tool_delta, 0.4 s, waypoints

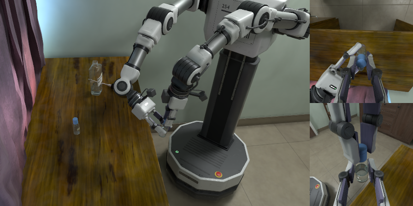R 91 700 748, 74 42 -52, -57 -1 -82, 27. L 97 648 744, -15 98 10, 14 12 -98, 22. Camera 906, 5 61 79, 100 -8 0

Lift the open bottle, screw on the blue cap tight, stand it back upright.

R500500500500500500494 L500500501500500599494
